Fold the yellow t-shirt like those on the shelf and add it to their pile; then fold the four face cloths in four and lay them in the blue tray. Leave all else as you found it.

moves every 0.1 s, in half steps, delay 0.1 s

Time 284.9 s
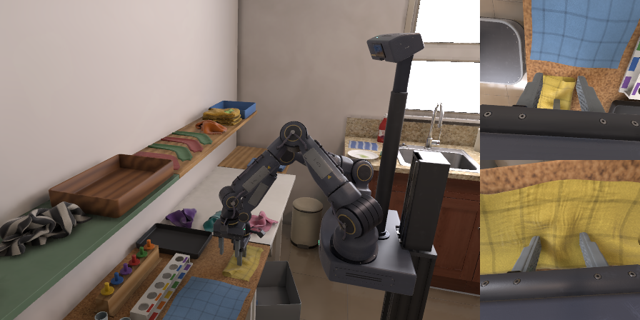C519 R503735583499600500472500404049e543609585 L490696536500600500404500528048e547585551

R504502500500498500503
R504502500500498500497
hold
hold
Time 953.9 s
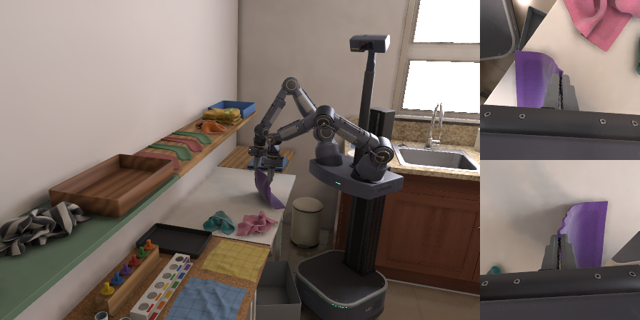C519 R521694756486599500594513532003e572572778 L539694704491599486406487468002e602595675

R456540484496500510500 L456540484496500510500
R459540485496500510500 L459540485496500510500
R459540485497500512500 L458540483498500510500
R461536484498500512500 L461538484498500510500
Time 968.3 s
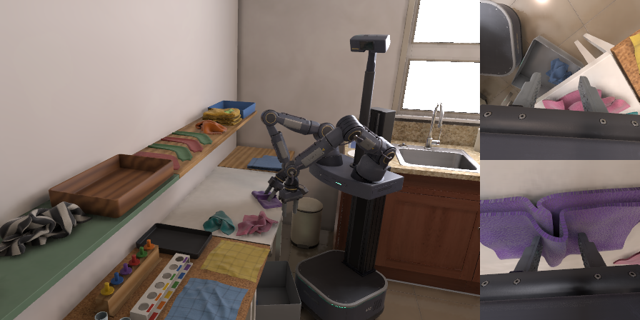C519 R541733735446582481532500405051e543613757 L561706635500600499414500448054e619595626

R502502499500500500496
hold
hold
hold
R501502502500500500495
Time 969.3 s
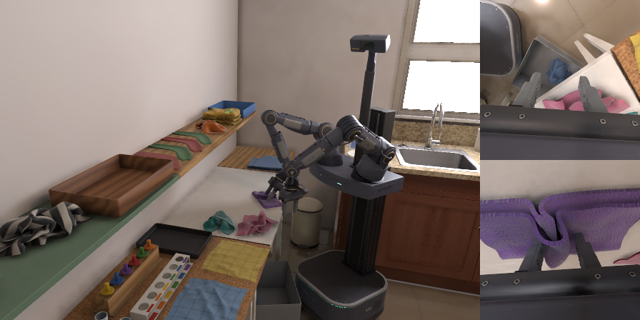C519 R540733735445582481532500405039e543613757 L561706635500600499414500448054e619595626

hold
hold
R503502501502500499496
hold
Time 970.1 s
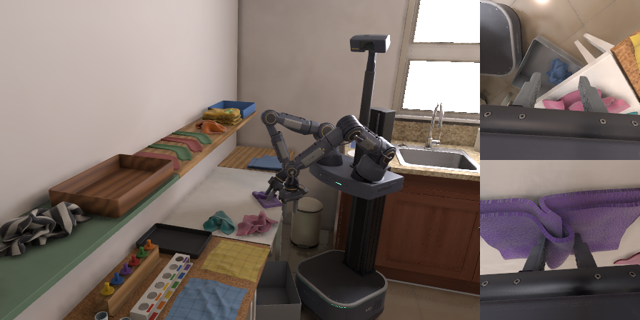C519 R540733735446582481532500405031e543613757 L561706635500600499414500448054e619595626

hold
R503502501
R503502501500500500496
hold
hold
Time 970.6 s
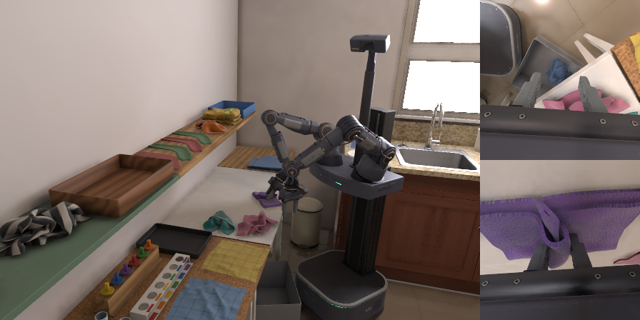C519 R541733735445582481532500405028e543613757 L561706635500600499414500448054e619595626

hold
R502502499499500498495
hold
hold
hold
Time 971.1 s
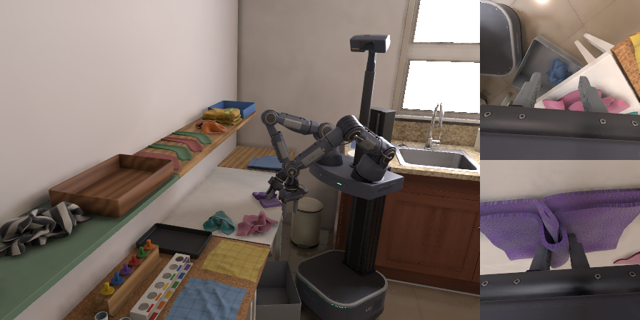C519 R541733735446582481532499405023e543613757 L561706635500600499414500448054e619595626

R503500501500500500496
hold
hold
hold
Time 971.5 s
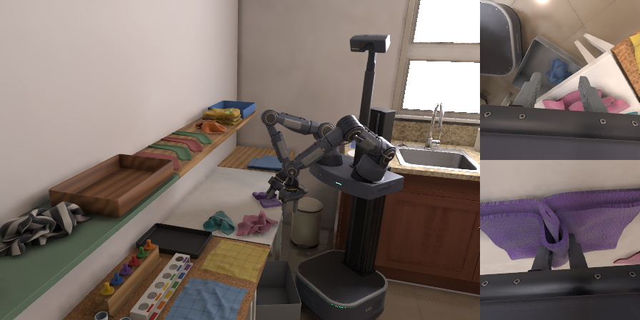C519 R541732735445582481532499405020e543613758 L561706635500600499414500448054e619595626

R502502499502500499495
hold
hold
hold
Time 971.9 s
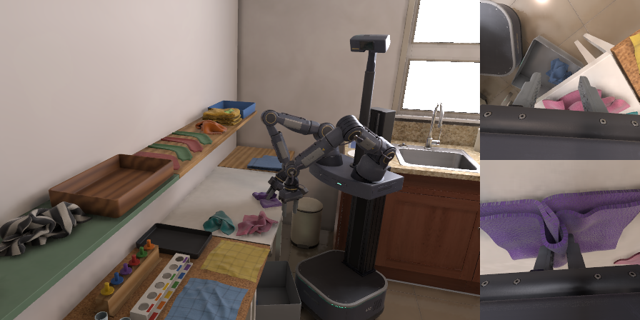C519 R540733735446582482532500405016e543613757 L561706635500600499414500448054e619595626

R503502501500500500495
hold
hold
hold
R503502501499500498493
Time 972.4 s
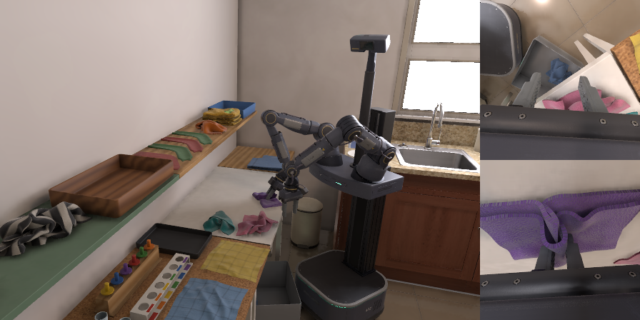C519 R540733735445582482532500405014e543613757 L561706635500600499414500448054e619595626

R503502501499500498493
R503502501500500500495
R503502501500500500495
R503502501500500500495
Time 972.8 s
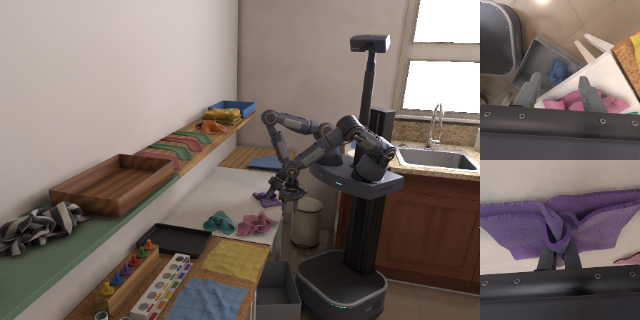C519 R541733735445582481532500405010e543613757 L561706635500600499414500448054e619595626

hold
hold
R501464502
R500424504
R498400505
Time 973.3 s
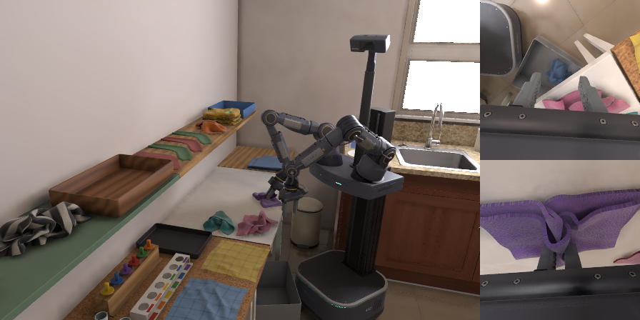C519 R540725736445582481532500405010e546605758 L561706635500600499414500448054e619595626

R500402504
R498400505
R499400509
R499408529500506500500
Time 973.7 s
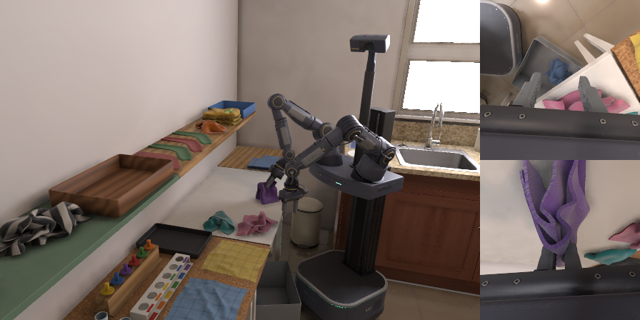C519 R540708736446582481532499405010e559582763 L561706635500600500414500448054e619595626

R497416549500510500500
R494418561500514500500
R494418563500514500500
R495418561500514500500
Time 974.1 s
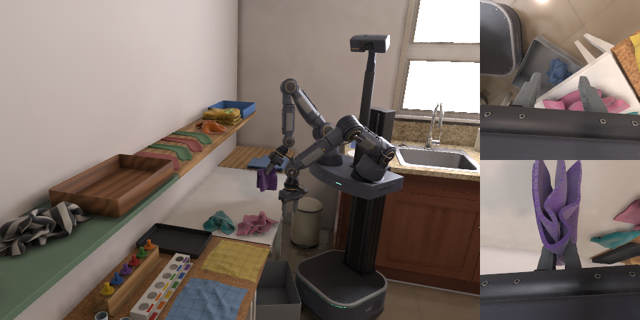C519 R539691746445582485525499403010e580564773 L561706635500600500414500448054e619595625

R495422559502514499500
R496434552502514499500
R496448541500512500500
R497456534501510502500
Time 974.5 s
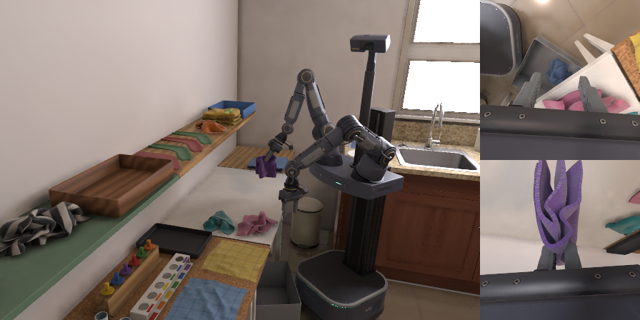C519 R538675758444582491516500401010e601556780 L561706635500600500414500448054e618595625

R496458532501508502500
R499464529500506500500
R500468526500506500500
R499470524500506500500e539506531
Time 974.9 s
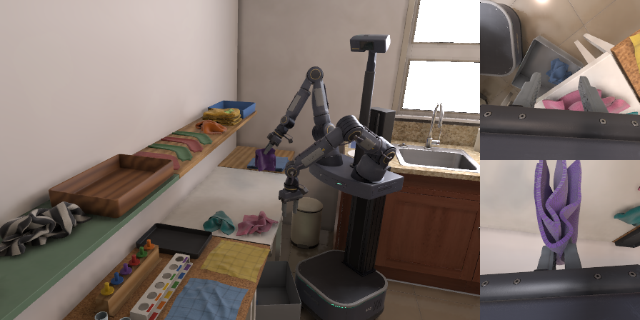C519 R537668764443582493512499401010e612555785 L561706635500600499414500448054e618595625

R499470524502506499500e540508533
R499468524500506500500e542510537
R499450538502510499500e558520554
R498432551500514500500e574532573
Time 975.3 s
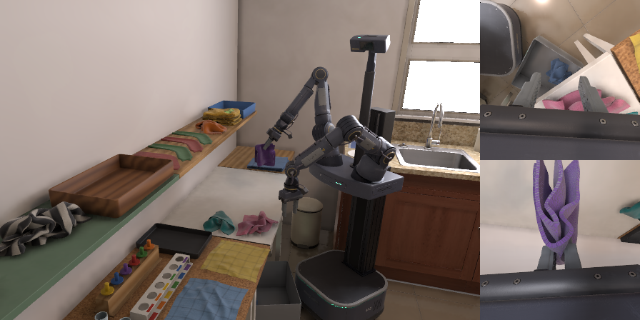C519 R536662769443582495508500400010e622558794 L561706635500600500414500448054e619595625

R501422558500514500500
R498418562500516500500
R495412559500514500500
R490406554500514500500
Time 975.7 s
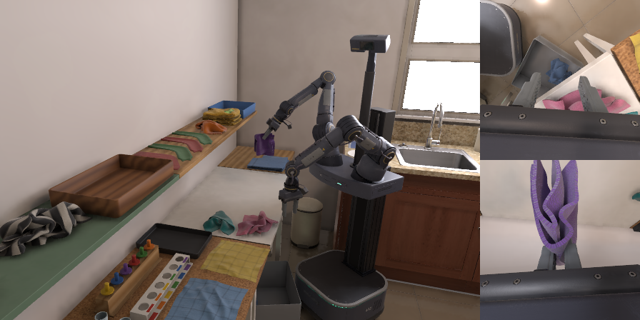C519 R535646780443582501498499400010e637566808 L561705635500600499414500448054e618595625

R490404552502514499500
R488402553502514499500
R490404552500514500500
R490402554500514500500
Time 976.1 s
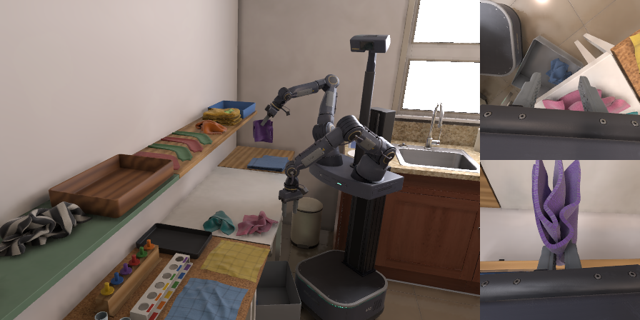C519 R533626791443582506490500401010e641570812 L561706635500600499414500448054e618595625

R490406552501514502500e497494493
R488404553501514502500e490488487
R490402552500514500500e483486486
R490402552502514499500e478484485
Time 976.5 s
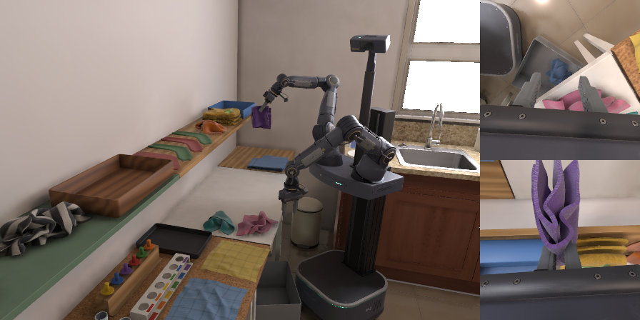C519 R530607802444582511481499402010e639569810 L561706635500600499414500448054e619595625

R490404552503514501500e473482483
R491408550501512502500e472480479
R496438532500508500500
R502474514
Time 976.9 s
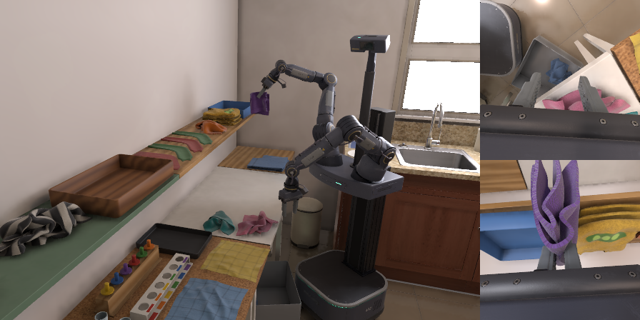C519 R528588812445582515473499404010e634566807 L561706635500600499414500448054e619595625

hold
hold
hold
R502498499
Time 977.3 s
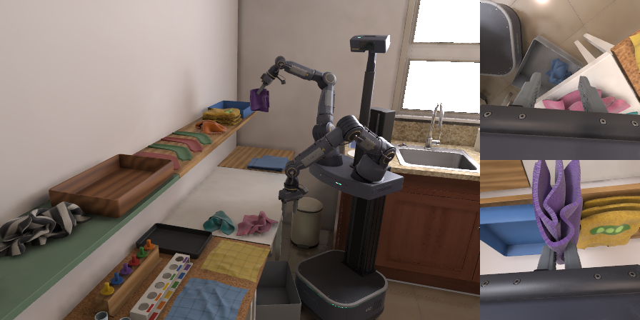C519 R528587813445582516472500404010e634565807 L561706635500600499414500448054e619595625

hold
hold
hold
hold
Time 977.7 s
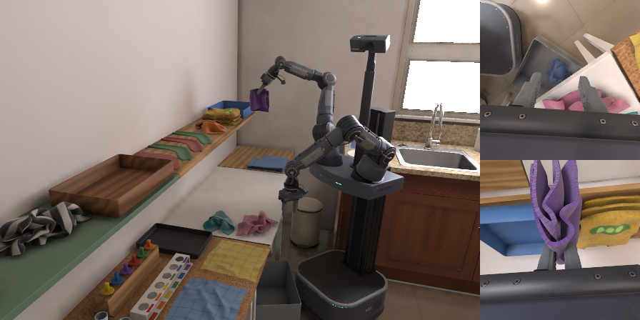C519 R528587813445582516472500404010e634565807 L561706635500600499414500448054e619595625

hold
hold
hold
hold
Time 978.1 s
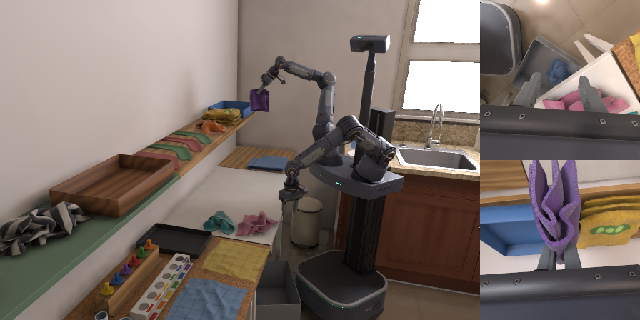C519 R528587813445582516472500404010e634565807 L561706635500600499414500448054e619595625

hold
hold
hold
hold
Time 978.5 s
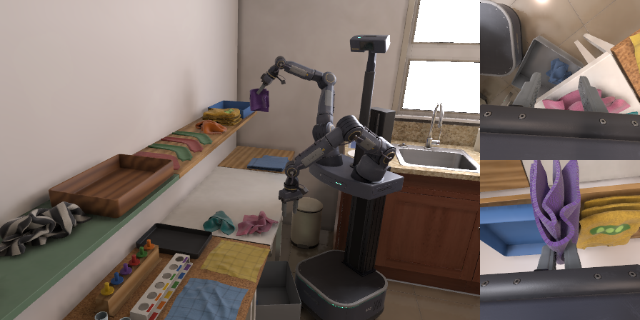C519 R528587813445582516472500404010e634565807 L561706635500600499414500448054e619595625

R472496512500504500500e470496500
R443492524500508500500e439492495
R424492530500508500500e422488485
R427492529501508502500e426490479
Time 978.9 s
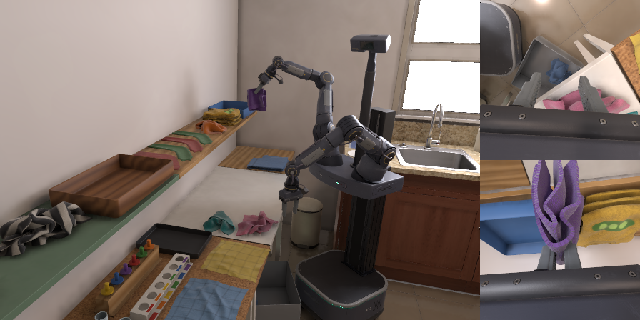C519 R520586816446583517470500405010e624564806 L561706635500600499414500448054e618595625

R437488527501506502500e430494480
R447488523501506502500e438500487
R450490521501506502500e438510498
R447498518e434526518
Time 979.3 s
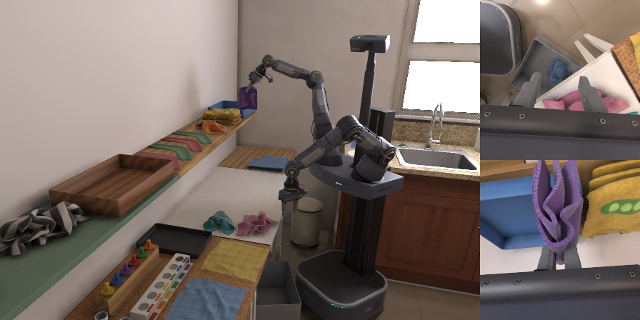C519 R506585822446582519466499406010e610564804 L561705635500600499414500448054e619595626

R442508516e427540527
R436514512
R433514511
R433512511
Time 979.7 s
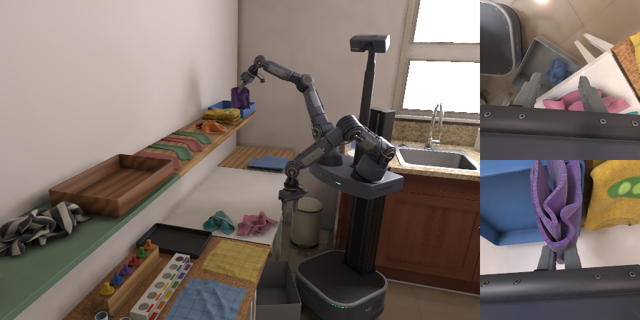C519 R492587826447582519465499406010e594573808 L561706635500600499414500449054e619595626

R433514511
R455528506
R481546502497500503500
R503554501e529504527
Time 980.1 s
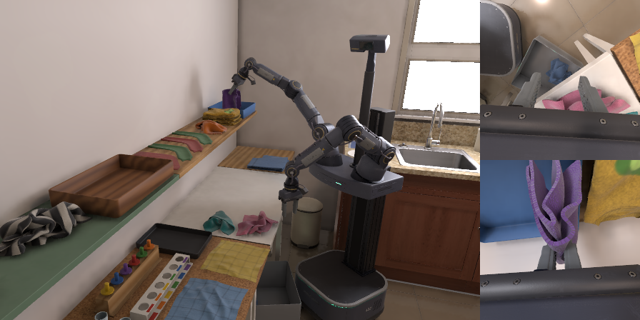C519 R482592827447582519465500406010e584580809 L560706635500600499414500448054e619595625

R506554499494500502500e527504523
R508548503491502504500e524506525
R507538512484502504500e520514526
R510530519481500506500e521516528
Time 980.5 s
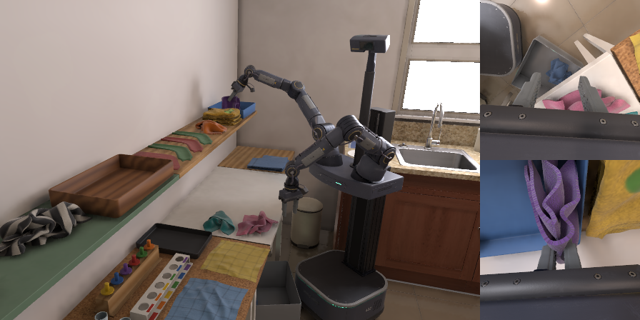C519 R482603828444582516465494407010e590581814 L561706635500600499414500448054e619595625

R511528521482500508500
R511528526482500508500
R513528531482500508500
R514530538481500506500
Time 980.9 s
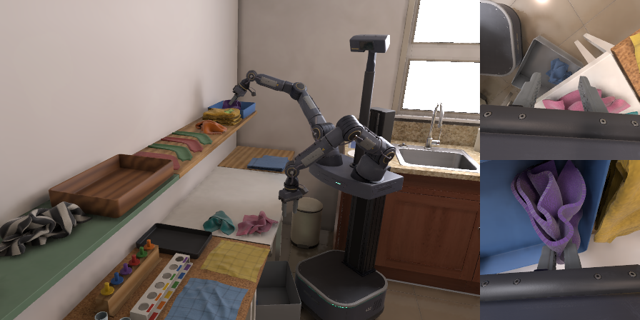C519 R484610834440580504466479408010e594585820 L561706635500600499414500448054e619595625

R516530539481500506500
R514526538483500507500
R513522536487500505500
R513522536489500505500e505538526
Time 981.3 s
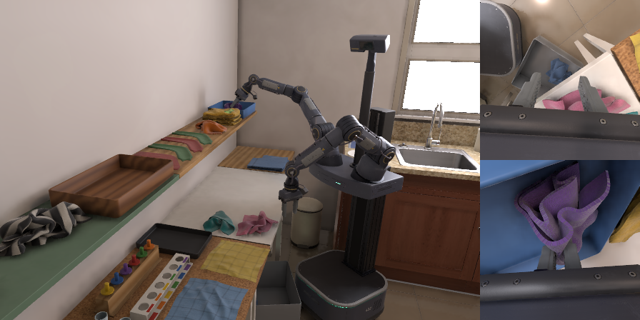C519 R486616841437578496467468411010e597591826 L561706635500600499414500448054e619595625

R514520533489500505500e504538524
R510514524
R507504510
R504498498
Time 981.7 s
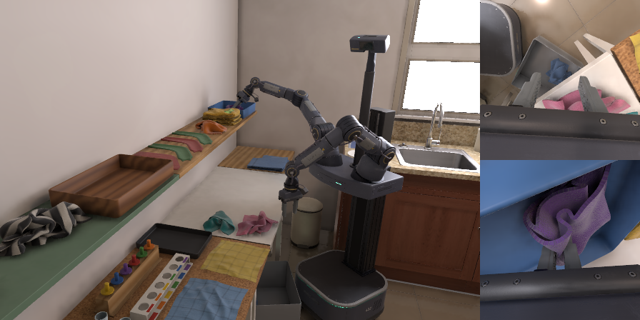C519 R488620847435576491468463413010e598596830 L561705635500600499414500448054e619595625

hold
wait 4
R504498498498500501510
R504498498498500501509
hold
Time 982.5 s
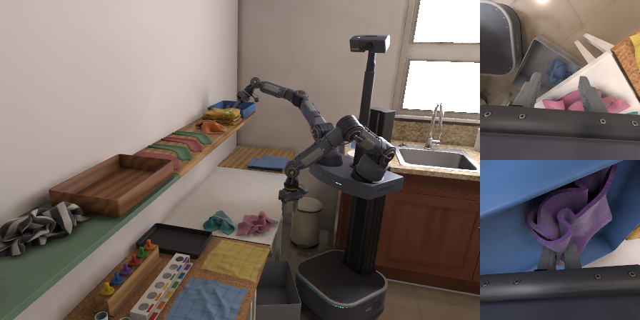C519 R488620847435576491468462413010e598596830 L561706635500600499414500448054e619595625

hold
hold
R504496498500500500500
hold
